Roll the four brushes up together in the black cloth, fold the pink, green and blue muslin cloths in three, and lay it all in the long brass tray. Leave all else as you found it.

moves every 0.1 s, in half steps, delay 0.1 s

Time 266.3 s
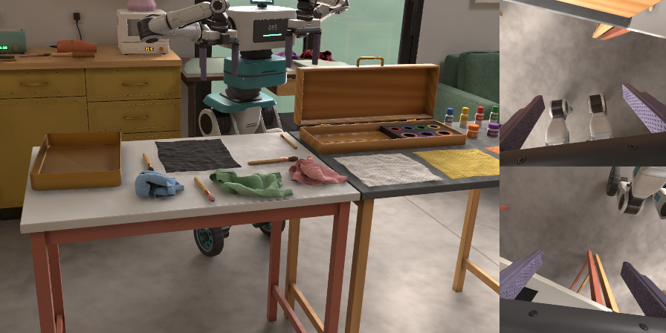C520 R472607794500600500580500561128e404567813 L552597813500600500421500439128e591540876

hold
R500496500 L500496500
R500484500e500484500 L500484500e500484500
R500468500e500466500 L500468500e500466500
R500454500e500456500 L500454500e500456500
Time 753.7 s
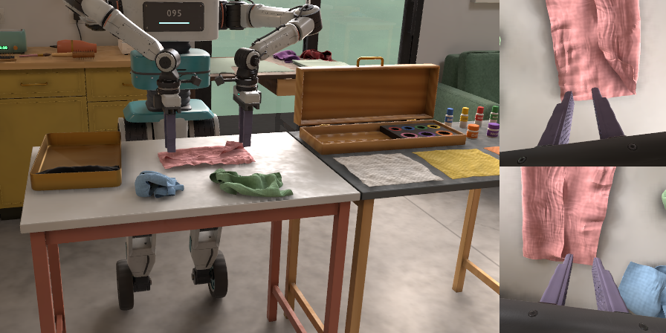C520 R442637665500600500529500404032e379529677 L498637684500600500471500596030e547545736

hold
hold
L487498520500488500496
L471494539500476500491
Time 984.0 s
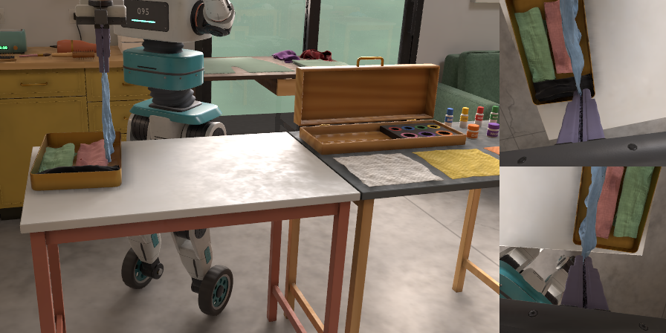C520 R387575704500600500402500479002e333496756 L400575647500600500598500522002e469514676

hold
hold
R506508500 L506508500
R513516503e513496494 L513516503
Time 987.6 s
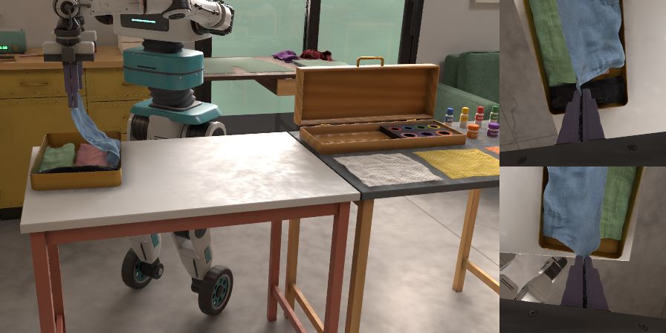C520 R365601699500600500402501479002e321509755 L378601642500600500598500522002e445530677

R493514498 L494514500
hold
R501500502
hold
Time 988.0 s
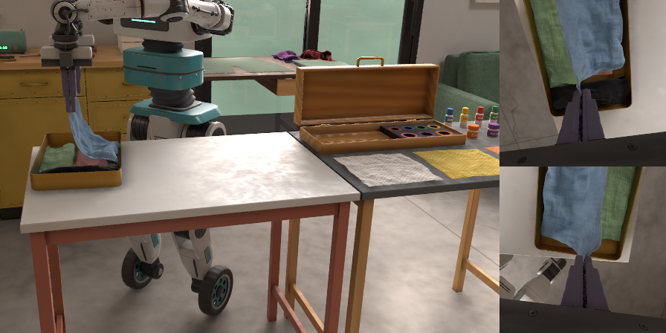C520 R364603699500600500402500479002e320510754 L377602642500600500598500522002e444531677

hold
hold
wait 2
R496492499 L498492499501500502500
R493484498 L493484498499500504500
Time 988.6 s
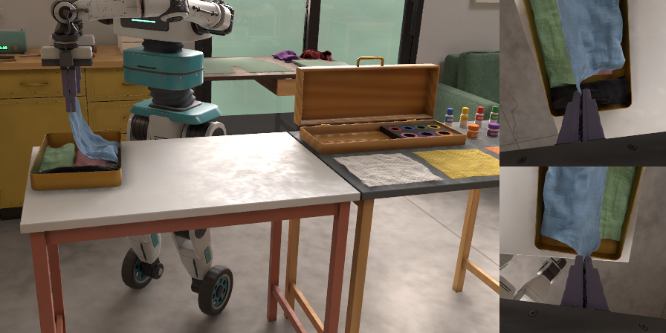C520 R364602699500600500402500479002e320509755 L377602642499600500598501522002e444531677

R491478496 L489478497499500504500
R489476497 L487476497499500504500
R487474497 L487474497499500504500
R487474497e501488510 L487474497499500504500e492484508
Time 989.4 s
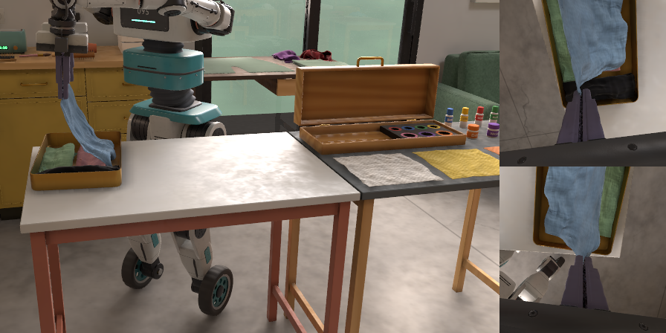C520 R359592698501600500402501479002e319506759 L372592641493600499597508522002e442527679

R496490499 L495490497499500502500
hold
L500500500
R500500500
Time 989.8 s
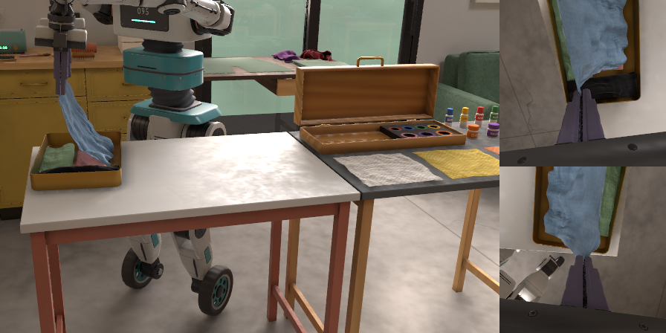C520 R358590697500600500402500479002e319506759 L371590640491600498597509522002e442526679

hold
hold
hold
hold
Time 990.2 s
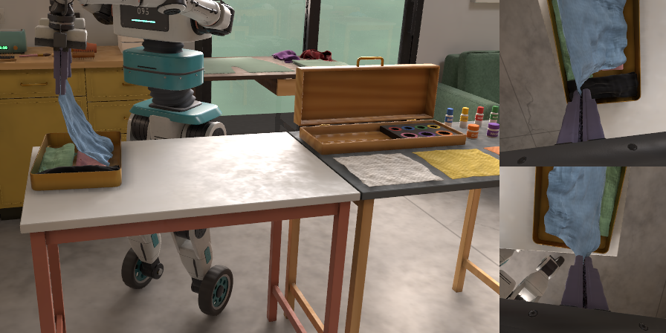C520 R358590698500600500402500479002e319506759 L371590640491600498597509522002e442526679

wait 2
R500502500 L500502500
R498508499 L498508499
R496516499 L496516499
R496520499 L494520500
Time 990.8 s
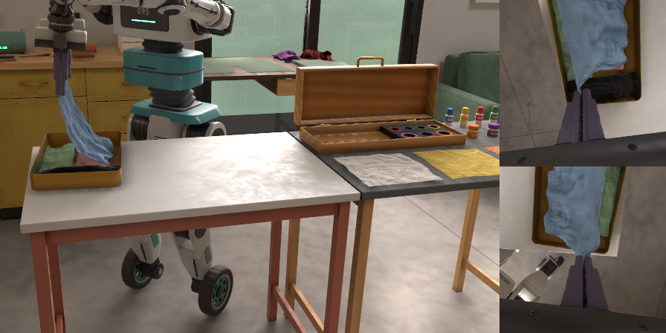C520 R358592697500600500402500479002e318507759 L370591640491600498597509522002e442527679

R498522499 L496522499
R500524500 L500524500
R502528501 L502528501499500498500
R504528501 L504528501501500498500
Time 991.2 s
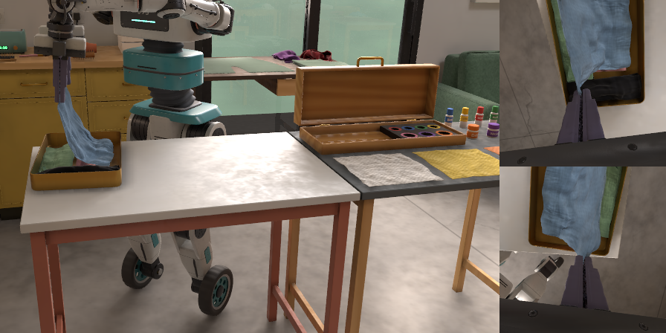C520 R357597697500600500402500479002e318509758 L370597640492600498597509522002e442530678

R504524501 L504526501501500498500
R507518502 L509518502501500496500
R511512503 L511512503500500494500
R513510503 L513508503500502494500
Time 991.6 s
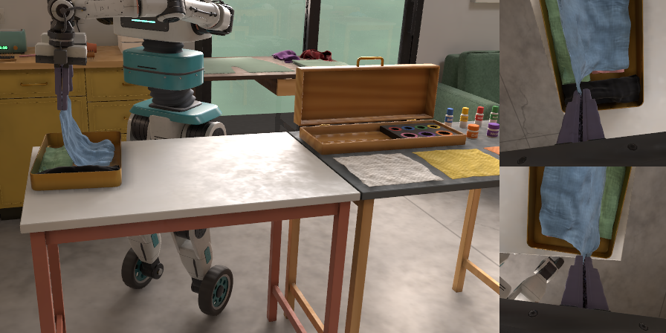C520 R359602698500600500402500479002e318510756 L372601641495600499597505522002e441532678

R516508504 L516508504502502493500
R520504505 L518506506502500493500
R519502503 L518502506
R513500503 L513500503501500498500
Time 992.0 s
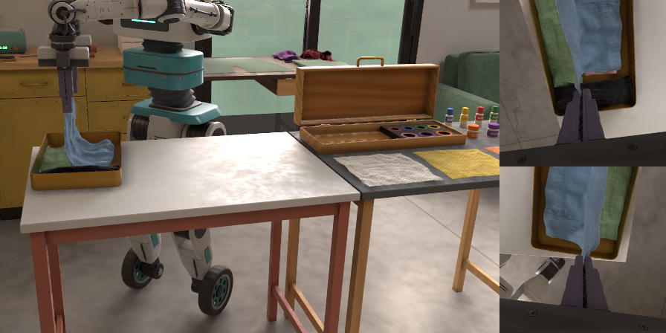C520 R363603699500600500402500479002e320510755 L375602642499600499598501521002e443532677

hold
hold
hold
hold
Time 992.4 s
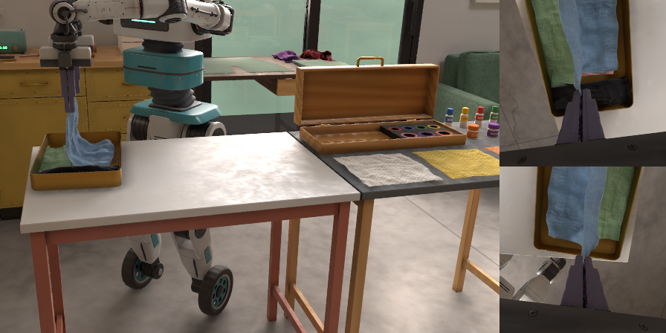C520 R363603699500600500402500479002e320510754 L376603642500600500598500521002e443532677

hold
R513500503 L515500502e517486495
R528500505 L528498505
R535498505 L535496505
R533498506 L532498504
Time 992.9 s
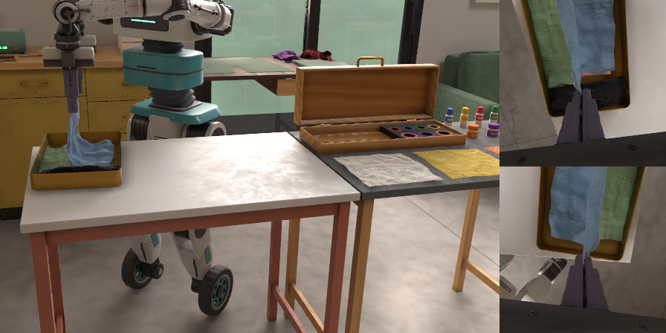C520 R368603700500600500402500479002e322509753 L381602642499600500598501521002e449529675

R530500504e520490490 L530500504
R528500505 L529502507
R529504507 L531504506
R529510507 L528510505
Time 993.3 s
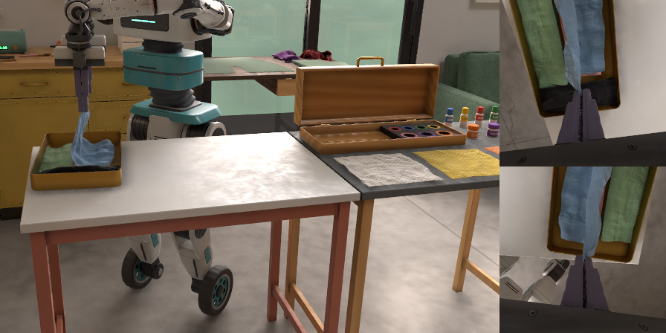C520 R375603701500600500402500479002e326507751 L388603644499600500598501521002e457528673

R526518505 L526518505
R526522505 L526524505
R524526506 L524526506
R524528506 L524526506
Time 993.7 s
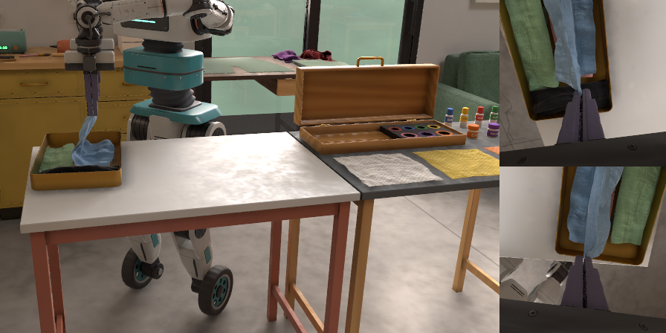C520 R380607702500600500402500479002e330508747 L393607644499600500598501521002e463529672

R524528504 L522528506e520502497
R522526505 L522528505
R520528505 L522528505
R520530505 L522530505
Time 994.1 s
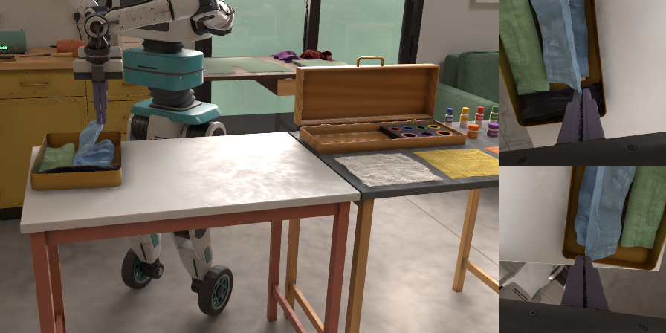C520 R386614703500600500402500479002e333511744 L398614646499600500598501521002e468530671

R522532505 L520532505
R520534505 L520534505
R520536505 L519536503
R516534504 L518534504
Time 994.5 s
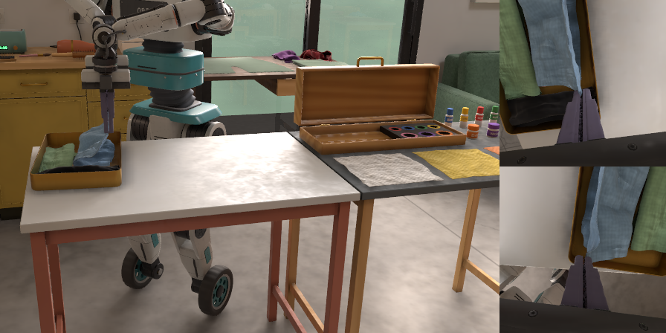C520 R390620704500600500402500479002e337514740 L402620647499600500598500521002e471533670

R511522501 L511520501
L502508501
hold
hold
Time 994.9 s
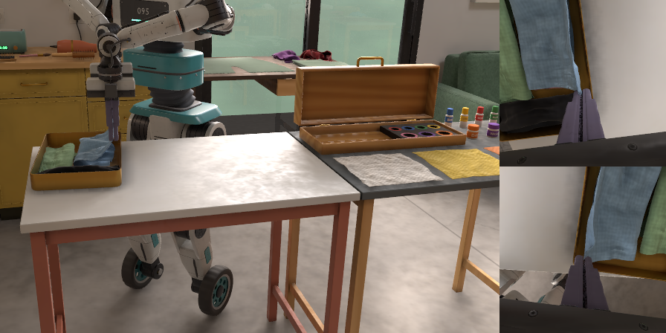C520 R391624704500600500402500479002e338515738 L404624647499600500598500521002e473534670

hold
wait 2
R496486499 L496486499
R494472500 L494472500e495482503
R492462500 L492462500e491476505
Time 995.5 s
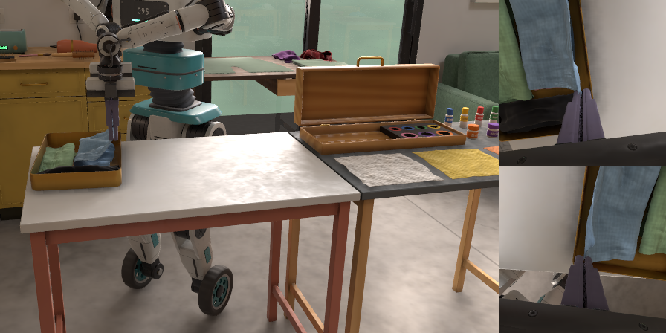C520 R391622704500600500402500479002e337514740 L403622647499600500598501521002e472533670

R489460499 L491458498
R489458497 L491456498
R491458498 L491458496
R491462498 L491462498
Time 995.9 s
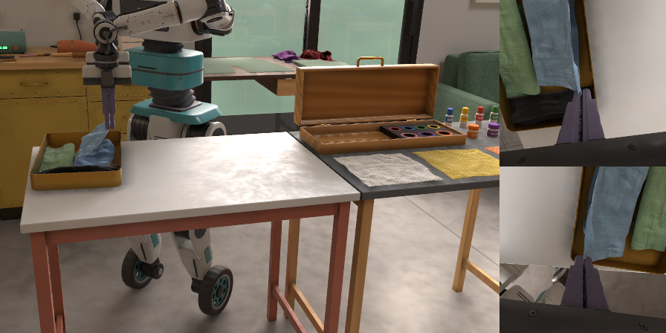C520 R389612704500600500402500479002e334510743 L401612646499600500598501521002e471529671

R491470498 L493468498
R496482499 L495482497
hold
R500500500
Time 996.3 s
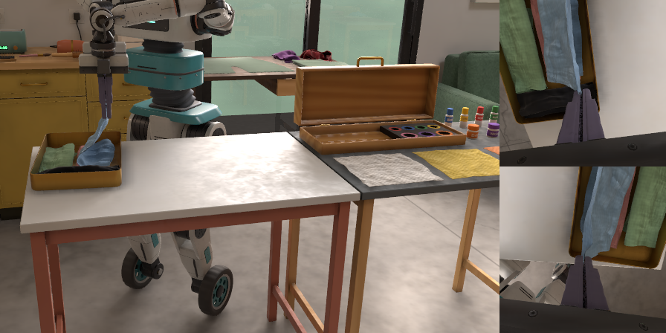C520 R388607704500600500402500479002e333508745 L400607646499600500598500521002e470527671

hold
hold
hold
hold
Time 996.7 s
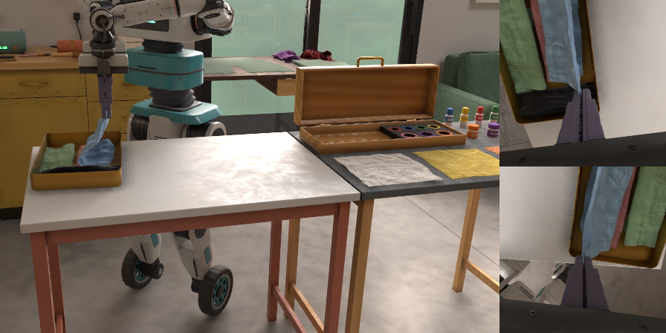C520 R387607704500600500402500479002e333508745 L400607646499600500598501521002e470527671

L501502502
hold
L500500500
hold
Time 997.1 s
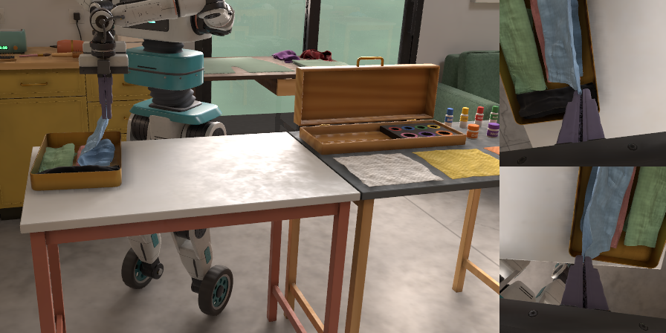C520 R387608704500600500402500479002e333508745 L400608646499600500598500521002e470527671

hold
hold
R511514501e514498492 L511512503
R519526503 L520526505
R520530505 L521532503
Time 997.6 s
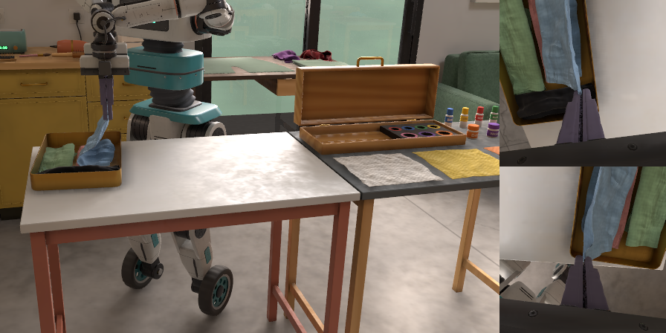C520 R390611704500600500402500479002e336508743 L403611647499600500598500521002e472528671

R516530504 L515530502
R509530502 L509530504
R504530501 L504532501e498506499
R504530501 L502530499
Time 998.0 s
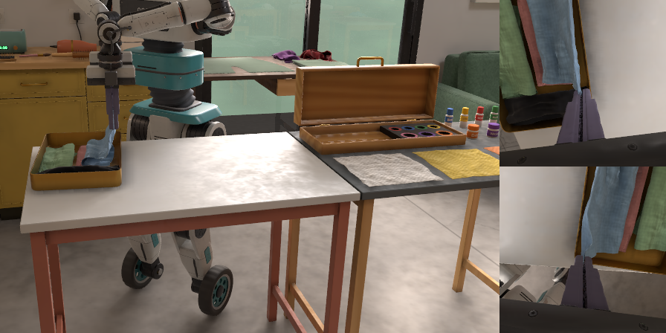C520 R392617705500600500402500479002e338511741 L405617647500600500598500521002e474531670

R502530501 L500528500
R502530499 L502530501
R502528499 L502528501
R500516500 L500516500
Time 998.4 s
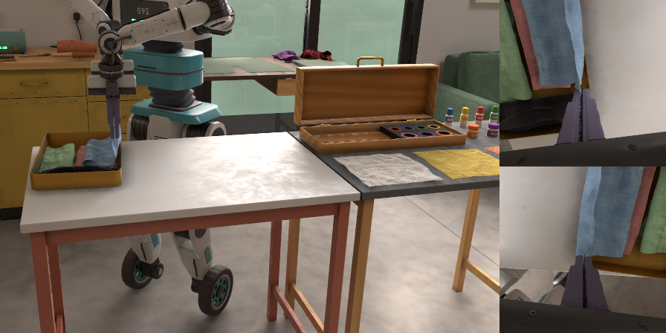C520 R392624705500600500402500479002e340515738 L405624647500600500598500521002e473534670

L500506500
R500500500
hold
hold
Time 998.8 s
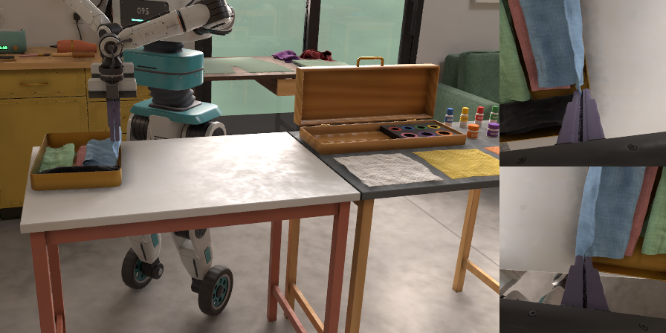C520 R392624705500600500402500479002e340515738 L405624647499600500598501521002e473534670

R485502498501500496500 L485500498499500496500
R469504494503500489500 L469502494500500494500
R461508492504500484500 L463506491502500493500
R463512491505500486500 L464510491502500493500
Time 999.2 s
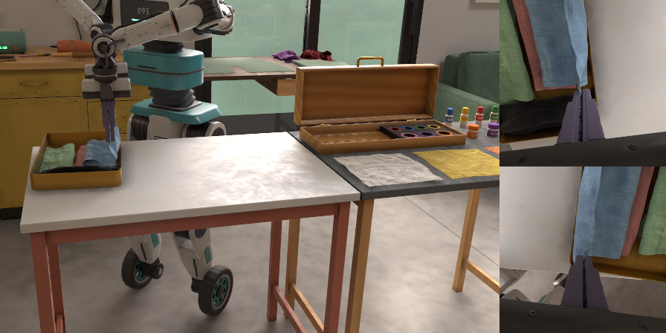C520 R387625704508600502403508479002e331518741 L400625646503600501598497522002e465536670

R464518491502498485500 L464518491500500492500
R464526491504498482500 L463524491499500490500
R465534493505500480500 L463530491501500489500
R469538494505502480500 L469532492501500489500
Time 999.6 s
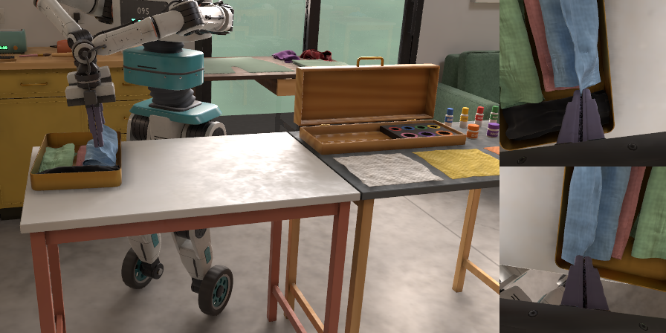C520 R379631702521598505405521479002e320528745 L392630644511599502597489522002e450542672

R476536494502500485500 L476532494502500491500
R480534495501500489500 L481532497
R484532496501500489500 L485532498499500496500
R487530497501500489500 L488530495499500496500
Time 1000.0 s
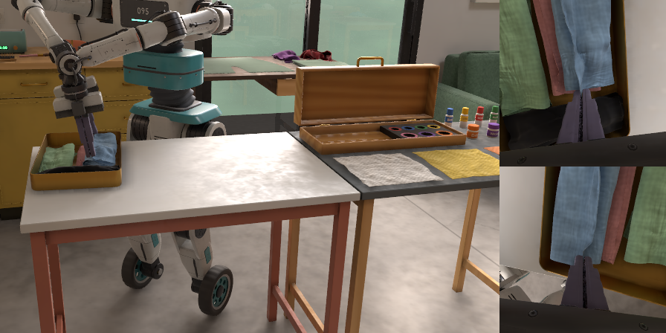C520 R375639701531595507407531479002e314538748 L387637644515599503596484522002e440549677

R491524496501500489500 L489524497501500496500
R495518497502500491500 L493518498501500496500
R498510499 L498510499
R500504500499500498500 L500504500
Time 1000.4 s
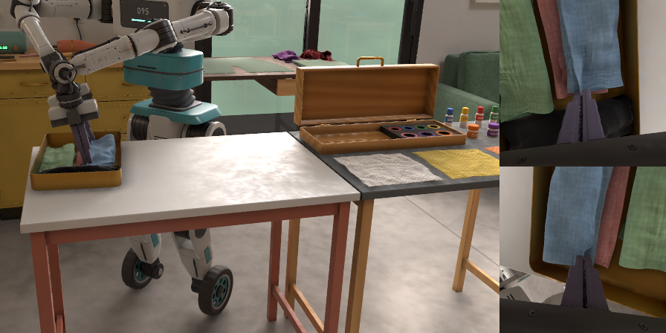C520 R373643700536593508409537480002e312543749 L386641643518598504596481521002e434554680

hold
hold
hold
R500500500502500499516 L500500500500500500516
hold
